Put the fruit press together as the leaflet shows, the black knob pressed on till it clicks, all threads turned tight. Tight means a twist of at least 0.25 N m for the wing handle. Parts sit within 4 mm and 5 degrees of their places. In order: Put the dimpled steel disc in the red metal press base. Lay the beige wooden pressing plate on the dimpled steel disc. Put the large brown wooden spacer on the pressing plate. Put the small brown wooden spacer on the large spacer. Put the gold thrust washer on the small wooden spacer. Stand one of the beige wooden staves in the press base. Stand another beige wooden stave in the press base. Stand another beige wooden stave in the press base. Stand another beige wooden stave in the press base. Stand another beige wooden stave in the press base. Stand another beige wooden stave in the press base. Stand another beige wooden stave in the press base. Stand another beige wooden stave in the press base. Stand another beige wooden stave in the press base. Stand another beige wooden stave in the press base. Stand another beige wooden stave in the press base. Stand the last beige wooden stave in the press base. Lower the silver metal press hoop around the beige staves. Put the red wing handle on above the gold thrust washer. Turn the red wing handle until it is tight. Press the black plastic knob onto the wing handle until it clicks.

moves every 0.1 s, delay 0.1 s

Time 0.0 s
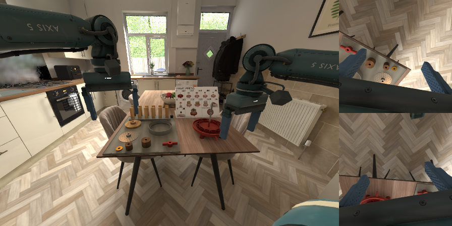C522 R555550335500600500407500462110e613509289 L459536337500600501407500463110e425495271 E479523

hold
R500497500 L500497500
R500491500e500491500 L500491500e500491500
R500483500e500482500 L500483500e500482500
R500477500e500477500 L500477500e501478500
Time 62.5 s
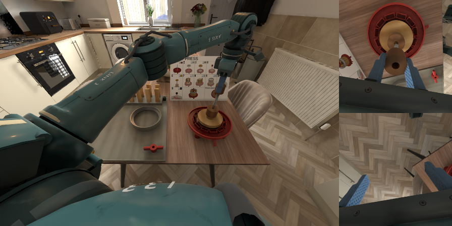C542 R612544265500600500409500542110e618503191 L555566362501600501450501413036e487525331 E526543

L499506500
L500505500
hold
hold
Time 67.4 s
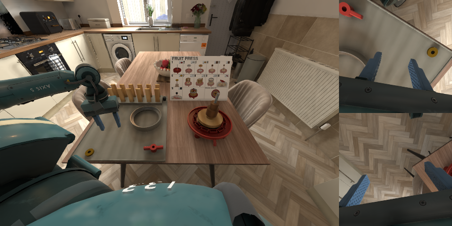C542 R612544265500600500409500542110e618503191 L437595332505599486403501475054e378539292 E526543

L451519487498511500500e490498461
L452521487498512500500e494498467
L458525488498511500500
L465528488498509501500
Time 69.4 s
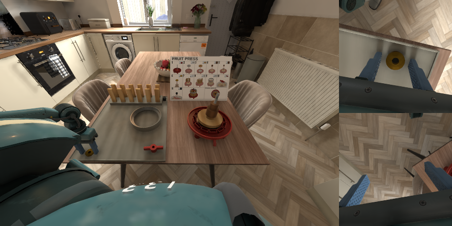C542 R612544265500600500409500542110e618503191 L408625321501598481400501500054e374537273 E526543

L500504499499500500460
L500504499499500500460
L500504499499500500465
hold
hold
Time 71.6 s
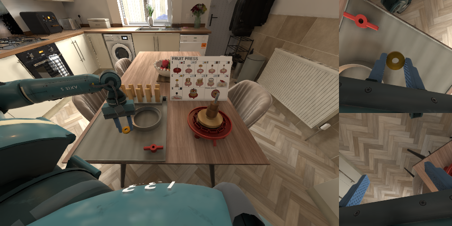C542 R612544265500600500409500542110e618503191 L457598334505598481403500474035e387541308 E526543

L547481513500493499500e533495534
Re499500500 L547481513500493499500e535494532
L547480514501493500500
L546480513501493500500
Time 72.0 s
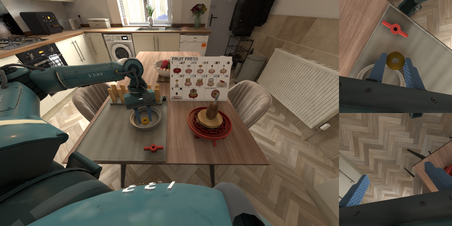C542 R612544265500600500409500542110e618503191 L477590340508598482407500464035e402539324 E526543

L546481513500493500500
L547481513500493499500
L547481514500492499500
L547481514501492500500e545487514
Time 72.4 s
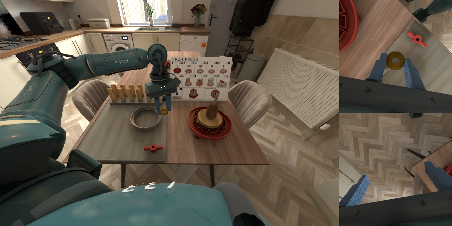C542 R612544265500600500409500542110e618503191 L498581345509598482411500454035e420536335 E526543

L547480514501493500500e544484510
L547481513501493499500
L547482514500493499500
L548484514500492500500
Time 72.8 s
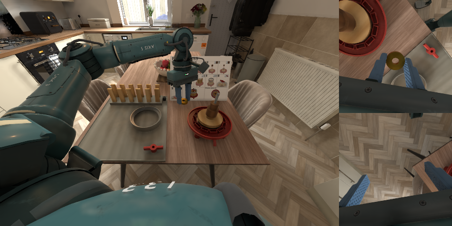C542 R612544265500600500409500542110e618503191 L518572351511598484417500444035e440530340 E526543

L549487514501492500500
L549489514501492499500
L547493514501493499500
L543498513501494500500
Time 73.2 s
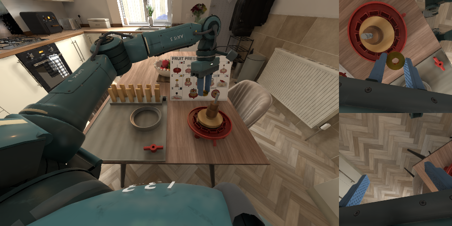C542 R612544265501600500409500542110e618503191 L540566357513598485424500435035e463526340 E526543

L532501510501496500500
L521502507501497499500
L510502505
hold
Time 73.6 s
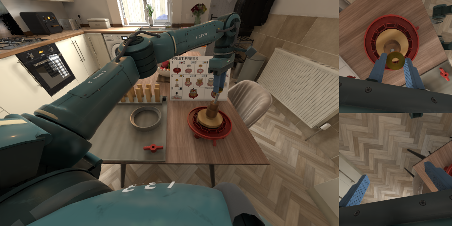C542 R612544265500600500409500542110e618503191 L554566361514598486429500430035e481525334 E526543

hold
hold
L500506500
L500510500
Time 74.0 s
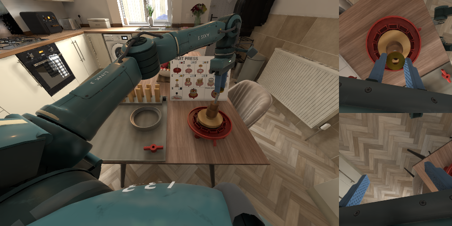C542 R612544265500600500409500542110e618503191 L555566362514598487429501429035e482526334 E526543

L500510500
L500508500
hold
hold
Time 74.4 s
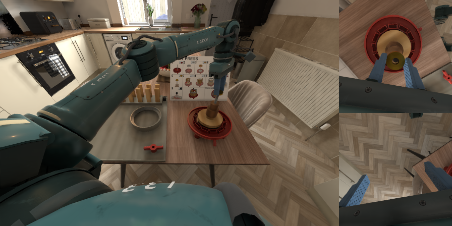C542 R613544265500600500409500542110e618503191 L555570362514598487429501429035e481528335 E526543

hold
L500509500500500500500
L500518500
L499523501
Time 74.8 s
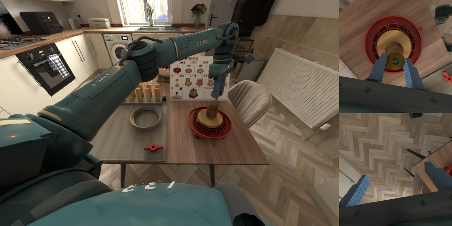C542 R612544265500600500409500542110e618503191 L555572362514598487429501429035e481529335 E526543

L499522500
L500518500
L501513500
L500506500
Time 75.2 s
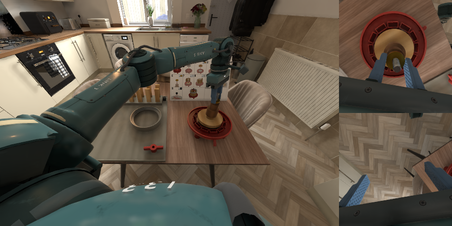C542 R612544265500600500409500542110e618503191 L555581362514598486429501429035e480533336 E526543

L500502500
hold
hold
L500500500500500500520
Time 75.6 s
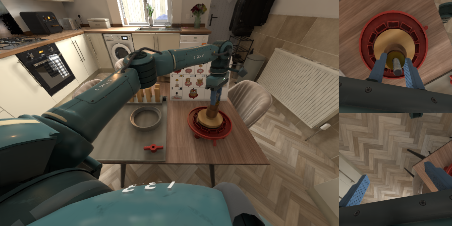C542 R612544265500600500409500542110e618503191 L555583362514598487429501429035e479534336 E526543

hold
hold
hold
hold
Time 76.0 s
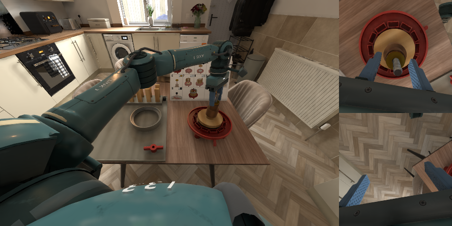C542 R612544265500600500409500542110e618503191 L555583362514598487429501429055e479534336 E526543

hold
L500496500
L499489502
L497479503
L496469504
L497465503
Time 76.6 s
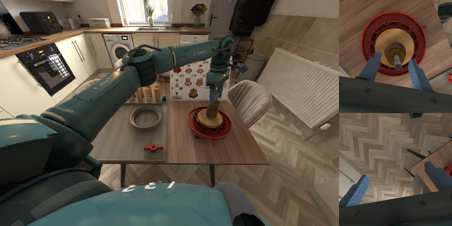C542 R612544265500600500409500542110e618503191 L555578363514598487429501430055e480532336 E526543

L498466501
L499472501
L500480501
L500489500
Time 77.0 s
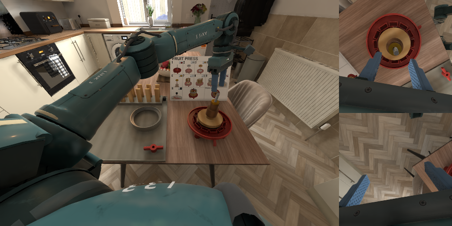C542 R612544265500600500409500542110e618503191 L553564364514598487429501429055e481525334 E526543

L500495500
hold
hold
hold
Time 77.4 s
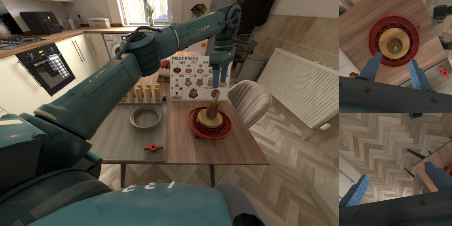C542 R612544265500600500409500542110e618503191 L554560364514598487429501429055e482523333 E526543

B499501497
B499505486
B499509470
B499514455
B499518444
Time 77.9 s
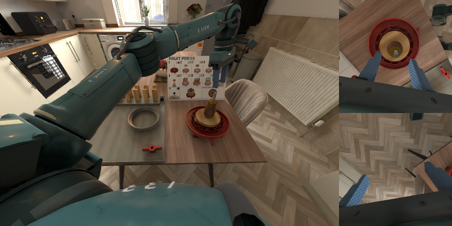C542 R612544265500600500409500542110e618503191 L554561364514598487429501429055e482523333 E526543

B499520436
B499521432
B498521431
B498521433
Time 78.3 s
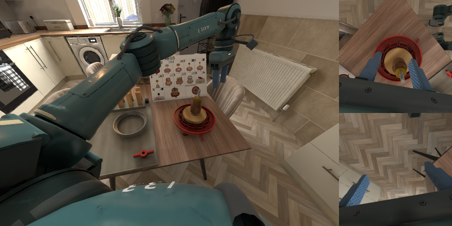C542 R613544265500600500409500542110e618503191 L553561364514598487429501429055e482523333 E526543

B499519440
B499515450
B499511463
B499507478
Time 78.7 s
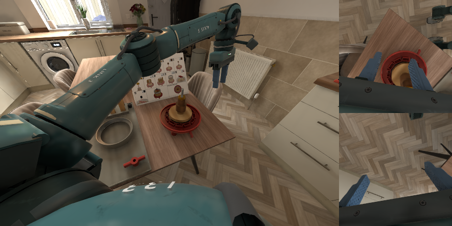C542 R613544265500600500409500542110e618503191 L554561364514598487429501430055e483523333 E526543

B500503492
hold
hold
hold
